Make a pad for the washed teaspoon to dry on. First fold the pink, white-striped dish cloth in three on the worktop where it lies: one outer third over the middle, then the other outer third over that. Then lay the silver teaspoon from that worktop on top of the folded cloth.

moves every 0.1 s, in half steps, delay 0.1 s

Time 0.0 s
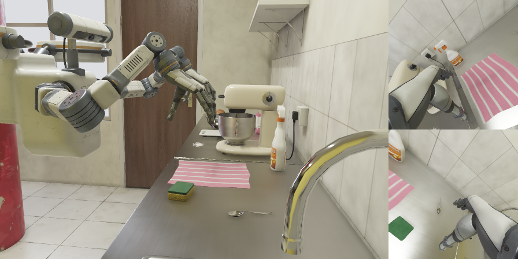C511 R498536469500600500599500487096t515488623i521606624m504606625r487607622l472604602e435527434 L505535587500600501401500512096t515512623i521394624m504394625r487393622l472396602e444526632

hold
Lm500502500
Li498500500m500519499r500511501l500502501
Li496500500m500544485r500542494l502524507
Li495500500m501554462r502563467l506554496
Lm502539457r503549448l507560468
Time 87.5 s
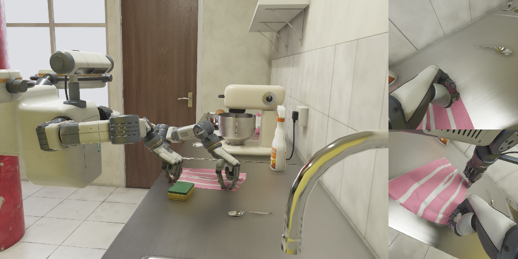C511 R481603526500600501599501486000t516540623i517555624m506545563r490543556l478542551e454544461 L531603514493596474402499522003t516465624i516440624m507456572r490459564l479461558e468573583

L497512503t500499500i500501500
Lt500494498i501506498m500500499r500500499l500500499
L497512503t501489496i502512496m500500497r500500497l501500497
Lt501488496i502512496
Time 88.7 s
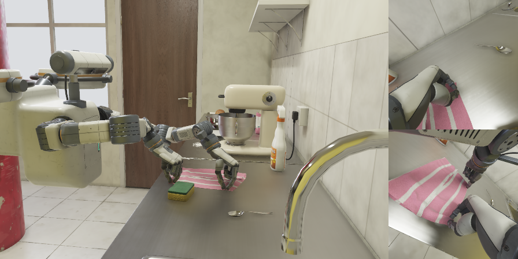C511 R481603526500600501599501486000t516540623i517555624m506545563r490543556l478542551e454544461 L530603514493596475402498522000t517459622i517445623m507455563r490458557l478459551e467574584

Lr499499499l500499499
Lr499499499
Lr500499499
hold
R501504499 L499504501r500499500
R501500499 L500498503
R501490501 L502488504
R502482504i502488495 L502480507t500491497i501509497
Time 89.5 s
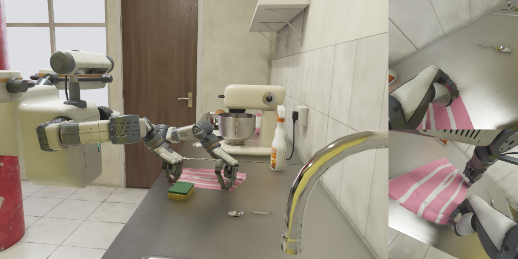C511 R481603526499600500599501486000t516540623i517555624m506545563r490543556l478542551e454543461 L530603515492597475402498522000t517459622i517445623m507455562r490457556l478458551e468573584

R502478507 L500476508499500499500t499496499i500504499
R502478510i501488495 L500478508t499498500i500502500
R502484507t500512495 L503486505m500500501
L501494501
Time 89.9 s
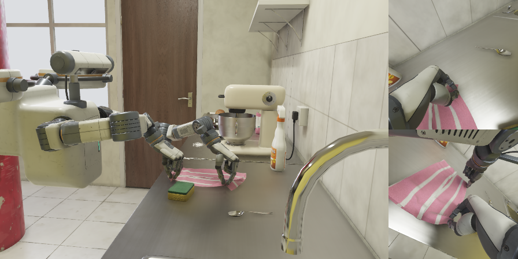C511 R482599527499600500599501486000t516540623i517555624m506545563r490543556l478542551e454541463 L530598516493596474402498522000t516460623i516444624m507455562r490457556l478458551e468572585

Lt500496499i501504499
hold
hold
R502488507 L505488510497500500500l500500501
R502474515503502500500 L508476521494500500500
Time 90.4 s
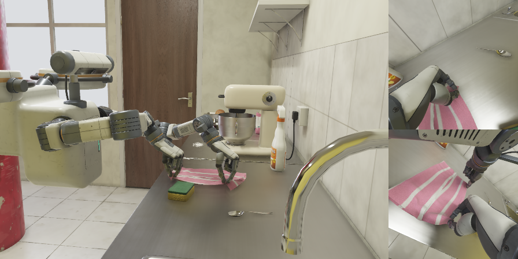C511 R482598527499600500599501486000t516540623i516555624m506545563r490543556l478542551e454540463 L530597517493596474402498522000t516460623i517445624m507455563r490457556l478458551e468571586

R504468528506504500500 L510468533492500500500
R506468535506504500500 L512468540490500502500
R510474543507502498500 L517474550489502503500e495490536
R511484548507502498500 L518484558489502503500
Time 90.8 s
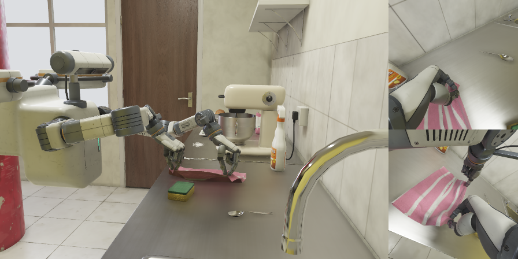C511 R483591534499600504599501483000t516540623i516555624m506545563r490543556l478542551e455538469 L533590524492594468403499522000t516460623i517445624m507455563r490457556l478458552e468569592

R514498550507504498500 L516498560489500503500
R514508550507504498500 L515510559489500503500
R514518547507504498500 L515518556489502503500
R511526542506504500500 L513526549490502502500
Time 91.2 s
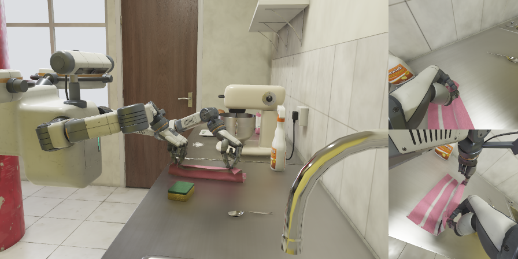C511 R486591545501600509598501481000t516540623i516555624m506545562r490543556l478542551e457539478 L536590536489591460403498523000t516460623i517445624m507455563r490457556l478458552e465571599

R508532534506502500500 L511532539492500500500
R506532527 L509534532494500500500
R504530517 L505532521
R502524510 L503526511
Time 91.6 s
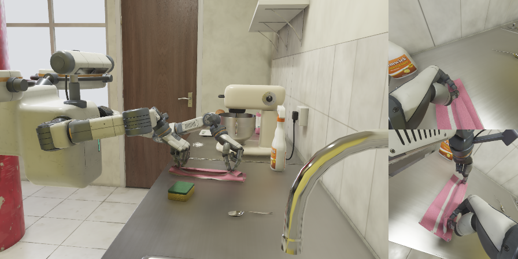C511 R488598552501599512598502480000t516540623i516555624m506545563r490543556l478542551e458543484 L538597544488588455403499524000t516460623i517445624m507455563r490457556l478458552e463575603

R502514504 L500516503
L500504500
hold
R499500499
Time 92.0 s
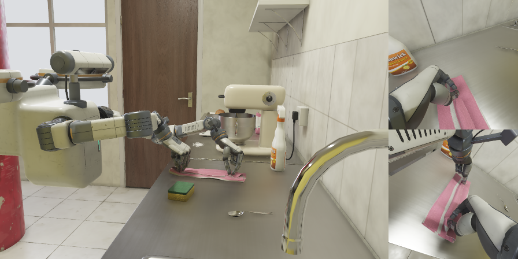C511 R488600553501599512598501480000t516540623i516555624m506545563r490543556l478542551e459544484 L538600545488588455403499524000t516460623i517445624m507455563r490457556l478458552e462576603

hold
hold
hold
L499498499
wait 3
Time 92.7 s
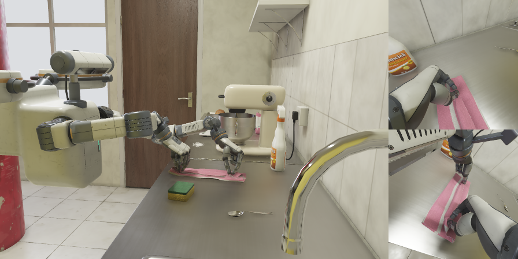C511 R488600553501599512598501480000t516540623i516555624m506545563r490543556l478542551e459544484 L538599545488589455403499524000t516460623i517445624m507455563r490457556l478458552e462576603

R500502503 L503502505
R502502504t501512496 L503502511i500504499
Rt500507497i501493497m500500502r500499502l500499501 Lt499499499i500501499m500500502r500501502l501501502
Rt500499500i500501500m500499504r500498506l501497503 Lt499504500i499497500m499502506r500502506l501501503
Rt499492501i499506501m500499509l501498507 Lt499508501i499493501m499501509r500502508l500502504
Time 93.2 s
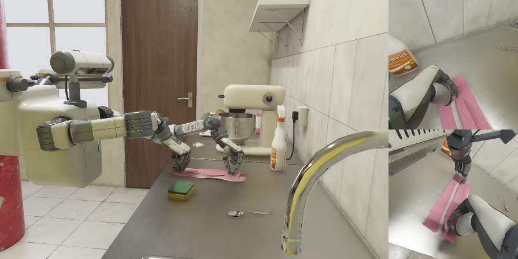C511 R488600553501599512598501480000t516540623i516555624m506545564r490542557l478541552e459544485 L538599546488588455403499524000t516460623i516445624m507455565r490458558l478459553e462576603

Rt500491502i499507502m500499506r500499507 Lt499508501m500500505r500501504l500501503
Rr500499505l500500504 Lm500500502r500500502
R500498500t500492501i499507501m500500502r500499503 Lt500507500i500494500m500500502r500500502l501500502
R503490497503502500500t500492500i500508500r500500501l500500501 L498490496t500508500i499492500
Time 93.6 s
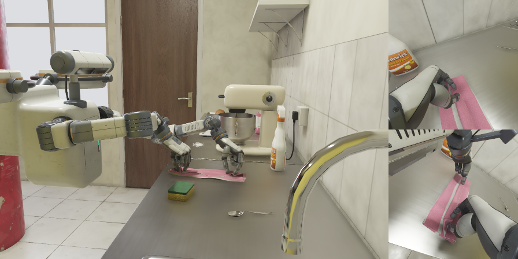C511 R488601553501599512598501480007t515531624i515562626m507544570r490540565l479539559e459544485 L538600546488588455403499524007t515469624i516438625m506456571r490459564l478460556e462576603

R505480491504502498500m500500502 L494480492m500500502l500500502
R512486481510500498500m500500502 L486484482m500500502r500501501
R517496475514500496500 L482494476503500500500i500499500m500500501
R521504470514502496500 L479504473506500500500
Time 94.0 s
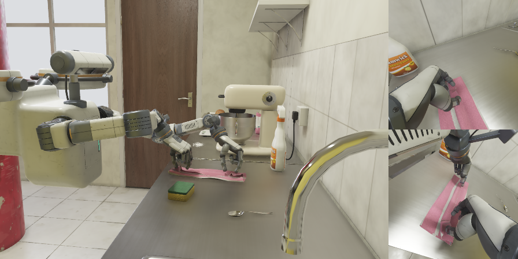C511 R490598551502598517598501479017t515524624i516570626m507544573r490540566l478539559e458544478 L536597544488589455403499524018t515476624i515430625m506457574r490460566l478460559e462576603

R518506473513504498500 L480506474l501501501
R513512482510502498500 L485512481503500500500
R509518490 L489516488
R505522497 L494518495
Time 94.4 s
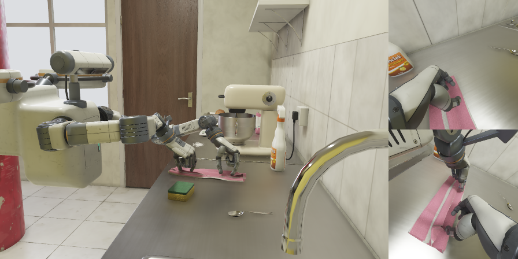C511 R494600546505597525597501478018t515524624i516570626m507544574r490540566l478539559e457547472 L533599539488590458403498524018t515476624i515430625m506456574r490460566l479461559e462577603

R503520500 L499516499
R500512500 L499510499
hold
Ri499500500
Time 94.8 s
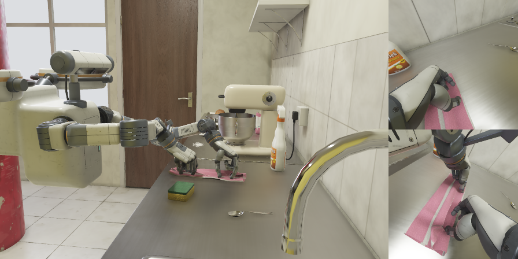C511 R494603546505597525597501478018t515524624i516570626m507544574r490540566l478539559e458548472 L532601538488590458403498524018t515476624i515430625m506456574r490460566l479461560e461579603

hold
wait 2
L505500510
L510500519
L513500525
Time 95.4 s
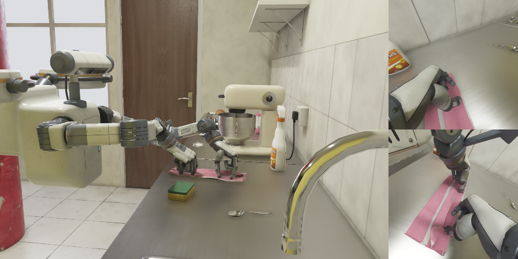C511 R494603546505597525597501478018t515524624i515570626m507544574r490540566l478539559e458548472 L533601540488590458403498524018t515476624i515430625m506456574r490460566l479461560e461578603

R500504500i500501499 L513500525
L513500522
Rt499500500 L513500522
Rt500501500i500501500 L513500522
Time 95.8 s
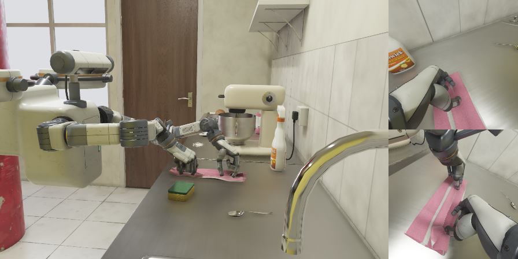C511 R494603546505597525597501478018t515524624i515570625m507544574r490540566l478539559e458548472 L535601545488590458403498524018t515476624i515430625m506456574r490460566l479461560e461578604

Rt500506499i500496500r500500499 L514500520e500490506
Rt500511498i501490499m500500497r500500497l501500497 L515500519501500499500
Rt501515496i502486497 L517500520504500498500
Rt500509498i501491498m500500497r500500497 L517502517
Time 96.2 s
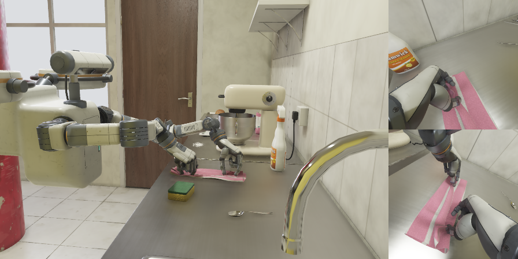C511 R494603546505597525597501478007t515531623i516564624m507544572r490540564l479539558e458548472 L538601550489590459403499524018t515476624i515430625m506456574r490460566l479461560e462576605

Rt500502500i500498500m500500497r500500497l501500498 L518500516503500500500
Rt499497501i499503501m500500497l500500498 L518498516504500498500
Rt499497501i499503501m500500497r500500497l500500498 L519500514507500498500
Rt499497501i499503501r500501498l500501499 L521500513507500498500
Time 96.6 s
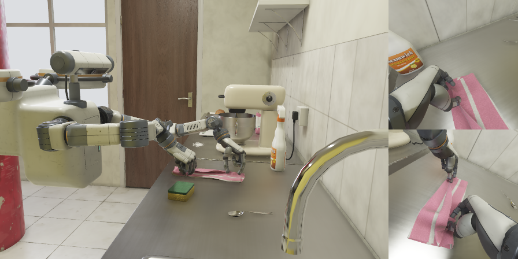C511 R494603546505597525597501478001t516535622i516560623m507544568r490540561l479539555e458548472 L542601553489591461403499524018t515476624i515430625m506456574r490460566l479461560e463573602

Rt500497501i500503501m499500500r500501500 L522500511507500498500
Rt500497501i500503501m500500502r500501502l500500501 L522500511507500498500
Rm500500503l500500502 L519498509507500498500
Rt500498501i499502501m500500503r500500502l500500502 L512498505
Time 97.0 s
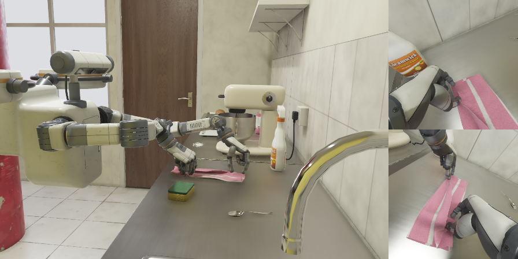C511 R494603546505597525597501478005t515533623i516563624m507544568r490541561l479540555e458548472 L546601556490593466403498525018t515476624i515430625m506456574r490460566l479461560e466570599

Ri499502501r500500502l500500502
Rm500500502
Rr500499502l501499502
Rm500500502
hold
L501502501
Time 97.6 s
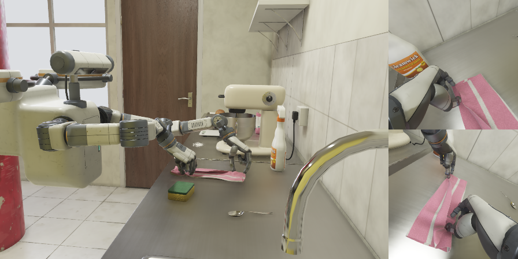C511 R494603546505597525598501478007t515532624i515564625m507543572r490540564l479539558e458548472 L547601556490594467403498524018t515476624i515430625m506456574r490460566l479461560e466570598

hold
hold
Rr500500501
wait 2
Rt500499500m500500501 L489490498497500500500t500498500i500502500
Rt500495500i500504500l500500501 L475480492493500502500t501493499i501507499m500500498r500499498l500500499
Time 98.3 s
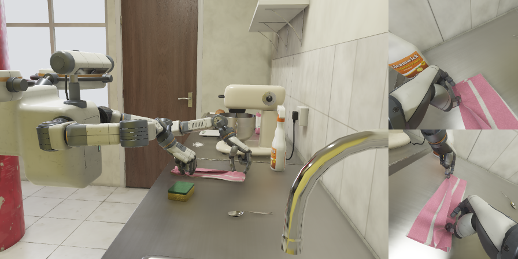C511 R494603546505597525598501478007t515532624i515564625m507543573r490540565l479539558e458548472 L547601556490594467403498524018t515476624i515430625m506456574r490460566l479461560e465570599

Rt500492500i500507500m500500501r500500501 L461482487493500502500t500498500i500502500m499500500r500499500l500500499
Rt500491500i500508500 L451490480493500502500t500502500i500498500m500500501l500500501
Rt499493501i499507501 L445498478r500500501l500500501
Rt499494501i499506501 L445500478495500503500
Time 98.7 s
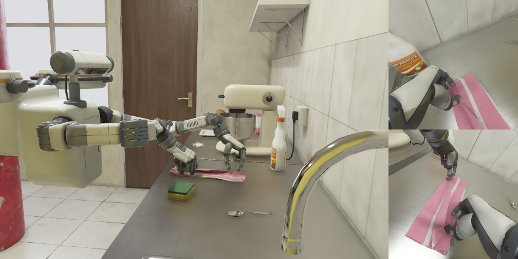C511 R494603546505597525598501478017t515524624i516569625m507543574r490540566l479539559e458548472 L538598553490592462403499524015t515474624i516432625m506457574r490459566l479461560e461574607

L445500478493500502500
Ri499505500 L446500479493500502500
Rt500498500 L452504482
Ri499505501 L462512485497502503500e486504519
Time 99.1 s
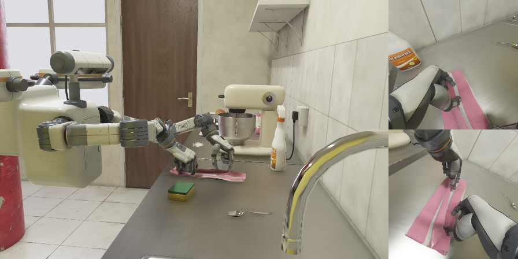C511 R494603546505597525598501478021t515521625i515571625m507543574r490540566l479539559e458548472 L527598548489590459403499524017t515476624i516431625m506456575r490460566l479461560e456578613

L476518494e487506515
L488520505e488508511
Rt500499500 L499514516
L507506525
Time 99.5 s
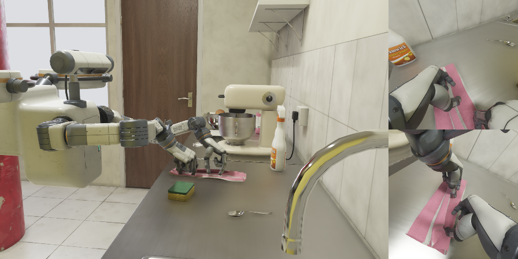C511 R494603546505597525598501478022t515520624i515573626m507543574r490540566l479539559e458548472 L522601547488590458403499524017t515476624i516431625m506456575r490460566l479461560e454579615

Rt500501500 L509502529
L509500529
Rt500501500 L512500529
Rt500501500 L512500529
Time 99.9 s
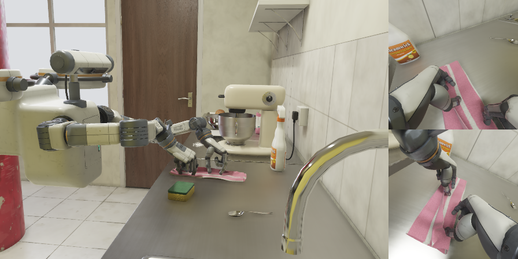C511 R494603546505597525598501478022t515521624i515573626m507543574r490540566l479539559e458548472 L524602554488590458403498524017t515476624i516431625m506456575r490460566l479461560e452579617

L513500528
Ri500502500 L514500526
L512504519t500499500
L509508511t500494499i500505499m500500498r500500499l500500499
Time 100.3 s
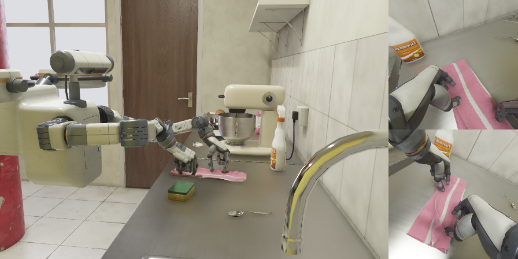C511 R494603546505597525598501478021t515522624i515573626m507543574r490540566l479539559e458548472 L526602560488590458403498524017t515476624i516431625m506456575r490460566l479461560e452578618

L506508502t501489498i501510498m500500497r500500497l501500497
Ri499501500 Lt501488497i501511497m500500497
Lt500492498i501507498m500500497r500500497l501499497
Lt499498500i500501500m500500497r500500497l501500497
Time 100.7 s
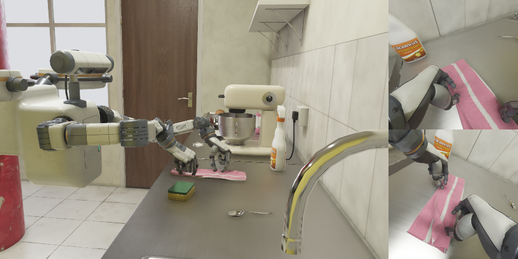C511 R494603546505597525598501478021t515522624i515573625m507543574r490540566l479539559e458548472 L527603560488590458403498525002t517466622i517441623m507456571r490460563l479461557e452578618

Ri499500500 L501500501t499502502i499497502m500500497r500500497l500500498
Ri500499500 Lt499503502i499496502m500500497r500500497l500500498
Lr500499498l500499499
Lm499500500r500499500l500499500
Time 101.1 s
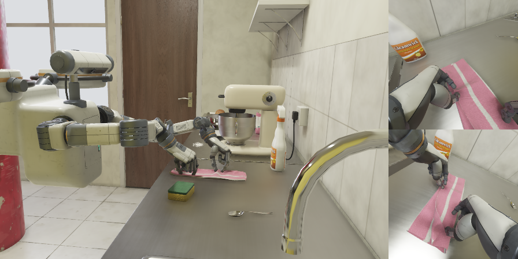C511 R494603546505597525598501478021t515522624i515573625m507543574r490540566l479539559e458548472 L527602560488590458403498524005t516467624i516439624m507456567r490460560l479460554e452578618

Lm500500502r500499502l500500502
Lm500500503
Ri500499500 Lm500500503r500500502l500501502
Li499498501r500501502l500500502
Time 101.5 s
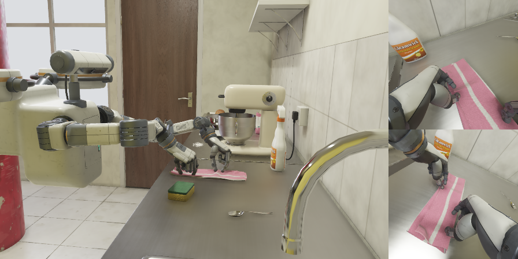C511 R494603546505597525597501478021t515522624i515573625m507543574r490540566l479539559e458548472 L527602560488590458403498524005t516467624i516438624m506457570r491459562l478461556e452578618

Lt499502501m500500502
Lr499500502
Ri500498500 Lt499501500i500499500l501500501
Lm500500501
Lr500500501
R501502501501500501500 Lm500500501
R503496505504500501500 L503504497t499503501i499497501m500500501l500501501
R505490512 L505502497t499507501i499494501m500500502r500500501
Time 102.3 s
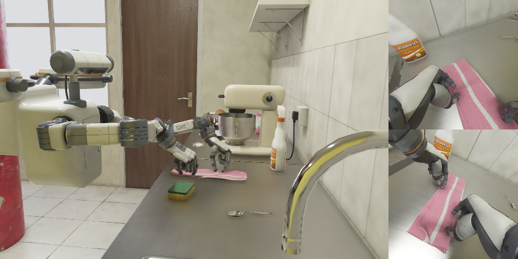C511 R495603546505596526597501478020t515522624i515571625m507543574r490540566l479539559e458548472 L527602560488590458403498524006t516468624i516438625m507457573r490459565l479460558e452578618

R510492522504500498500 L505504497t499508500i499492500l500500501
R514498529504500498500i500501500 Lt499508500i500492500r500500501
R515502532506500500500 Lt499507500i500493500
R515502532506500500500 L501504499t499506500
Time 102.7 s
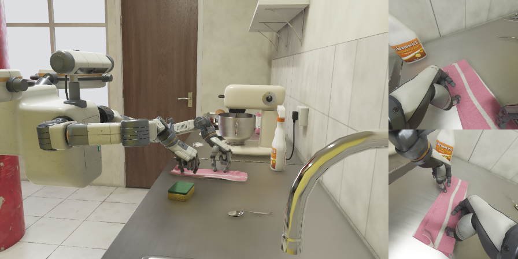C511 R497602551505596529597501478020t515522624i515571625m507543574r490540566l479539559e458549476 L528602560488590458403499524015t516474624i516432625m507457574r490460566l479461559e453578617

R513500528504500498500 Lt499506500i499495501
R509500526504500498500 Lt499507500i499493501
R497502524504500498500
R486504522504498498500 L501506499t499505501i499493501
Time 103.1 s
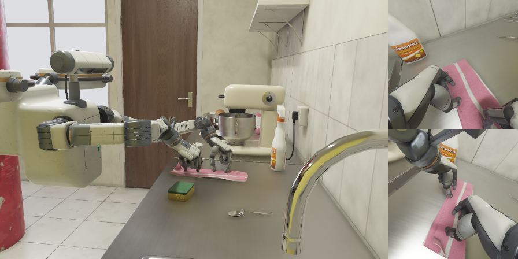C511 R499602557506595532598501478021t515522624i515572625m507543574r490540566l479539559e459550481 L529602560488590458403499524022t515479624i515429625m507457574r490460566l479461559e453578617

R478504518 Li499495501
R475504516 Lt500496500i500503500m500500499
R472502513 Lt501489498i501510498m500500497r500500497l500500497
R471502509 Lt501487498i501511498l501500497
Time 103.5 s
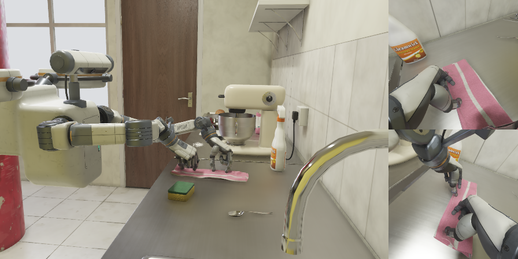C511 R494602561506594533598501479021t515522624i515572625m507543574r490540566l479539559e459550483 L529602560488590458403499524022t515479624i515429625m507457574r490460566l479461559e453578617

R469500507501498501500 Lt500492499i500507499m500500497r500500497
R469500507 Lt499498500i500501500m500500497r500500497l501499498
R471500509500500500500 Lt499501501m500500497l500500498
R471500509 Lt499502501i499498501m500500497r500499497l500500498
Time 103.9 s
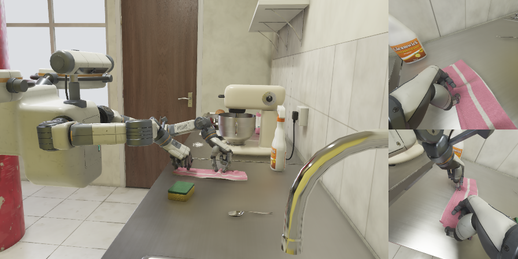C511 R487602563506594534598501480020t515522624i515572625m507543574r490540566l479539559e459550484 L529603560488590458403499524008t516470623i516438624m507457569r490460562l479460556e453578617

R469500507e501514511 Lm500499499r500499499l500500499
R472496504e500522508 Lm500500501r500499501l500500501
R477482501e500500500 Lm500500502r500500502
R487468497e499476499 Lm500500503r500500502l500500502
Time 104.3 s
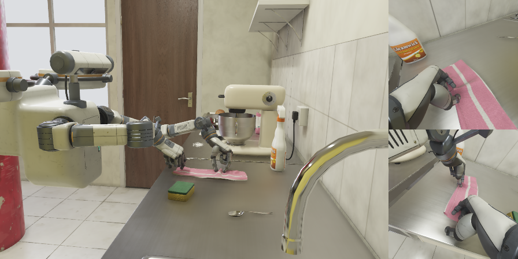C511 R481602564506594534598501479020t515522624i515572625m507543574r490540566l479539559e459552486 L529602560488590458403499524009t516471624i516438624m507457568r490459561l478460555e453579617

R495464493e498472493 Lr500501502
R500470494e498480493 Lm499500502l501500502
R500484497 Lm499500502r500500502
Li500498501
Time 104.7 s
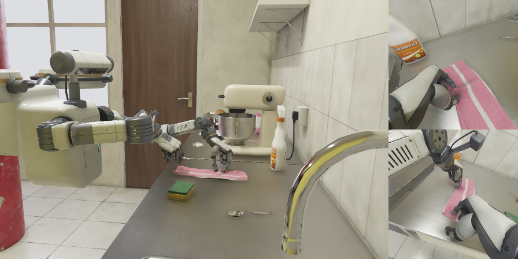C511 R480595563506594534598501479020t515522624i515572625m507543574r490540566l479539559e459547484 L529602560488590458403499524009t516471624i516437624m506457571r490460563l479460557e453578617

Lr500500501
Lm500500501
Lt499502500l500500501
Lt499504501i499495501m500500501r500500501
Lt499507501i499491501m500500501
Lt499508500i499490500m500500502r500500501l500501501
Lt499508500i499491500
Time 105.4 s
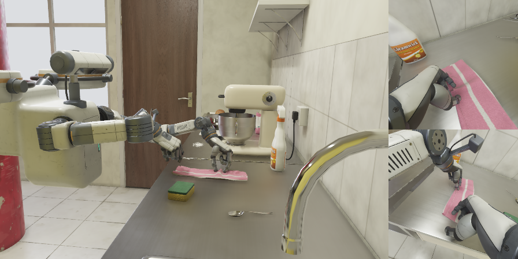C511 R480595563506594534598501479020t515522624i515572625m507543574r490540566l479539559e459547484 L529602560488590458403499524016t516475624i516433625m506457573r490459565l479460559e453578617

Lt499506500i499492500
Lt499505500
Li499494500
L499502501
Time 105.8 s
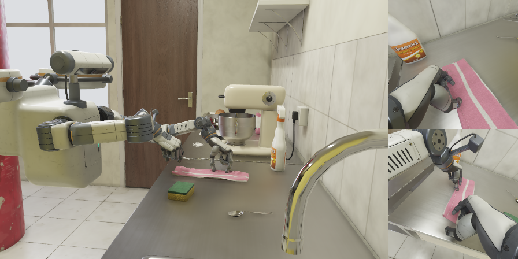C511 R480595563506594534598501479020t515522624i515572625m507543574r490540566l479539559e459547484 L529602560488590458403499524024t515481624i515427625m506457575r490460566l479461560e453578617

L499490501t499503501
L500478500t499502501
L501466499t500494500i500505500m500500499
L501462499t501486498i502514499m500500497r500500497l501499498
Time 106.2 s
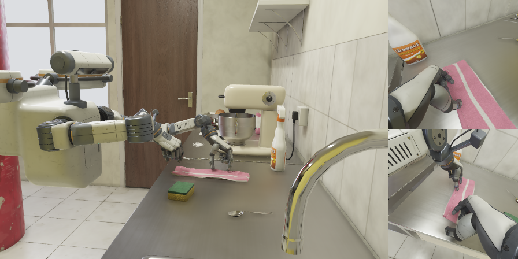C511 R480595563506594534598501479020t515522624i515572625m507543574r490540566l479539559e459547484 L529598560488590458403498524027t515482625i515423625m506457574r490460566l479461560e454577617

L500466500t500499499i500501500m500500499r500500499l500500499
L500476500t500504500i500497500m500500501r500500501l500500501
Lt500506501
L500496500
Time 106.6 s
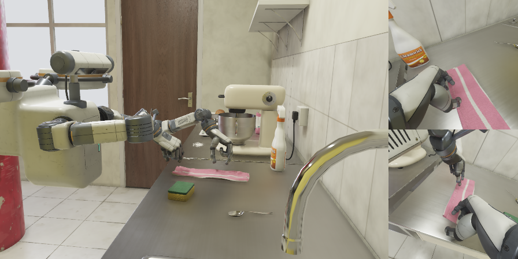C511 R480595563506594534598501479020t515522624i515572625m507543574r490540566l479539559e459547484 L528593560488590458403498524024t515480624i515426625m506457574r490460566l479461560e455575616

L500500500
hold
R501498496500502500500t500502500i500497500 L501500501
R509494481497506500500t500507499i500493499m500500499r500500498l500500499 L502496507
R518488462494512500500t500501500i500499500m500500501r499500500l500500501 L503490511
R529482440494520500500l500500501 L504484520
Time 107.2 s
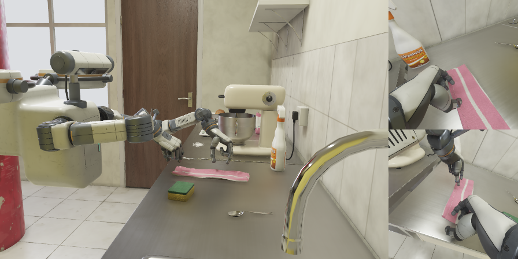C511 R481594560507594532597501476014t515526624i515568625m507543573r490540565l479539559e459546482 L529592561488590458403498524025t515481624i515426625m506457574r490460566l479461560e455574617

R535478424493526499500r500500501 L506480527
R540476413490530499500 L509478529
R543474410489532501500 L509476529
R544476408490532502500 L507476531
